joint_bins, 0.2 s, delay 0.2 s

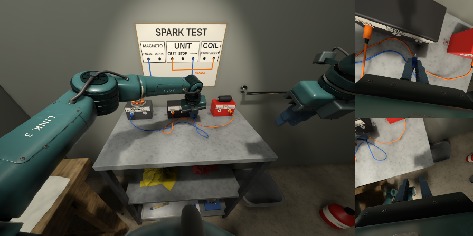R joints 130 68 -102 123 -78 90 -130, 400 -269 216, 34 4 -94, 9 -100 0, 27. L joints 100 2 -109 58 -87 63 -110, 626 -29 59, 37 -10 -92, 17 -97 17, 11. Torso joints 333. Camera 116 8 416, 80 7 -60, 9 -100 0

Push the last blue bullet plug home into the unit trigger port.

128 128 128 128 128 128 128 63 127 126 128 125 128 128 126 1 128
